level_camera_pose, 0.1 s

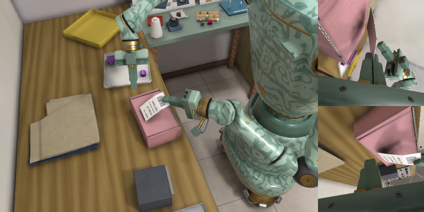R -127 691 675, 1 82 -57, 100 1 3, 0. L -14 711 618, -90 16 42, -21 -97 -8, 0. Base. Camera 824, -4 77 64, 100 6 0
R468673419501582443600501503000 L496678404410516542479403492000 B500500500

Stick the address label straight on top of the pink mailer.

R469674416 L496681405410515540479403491000
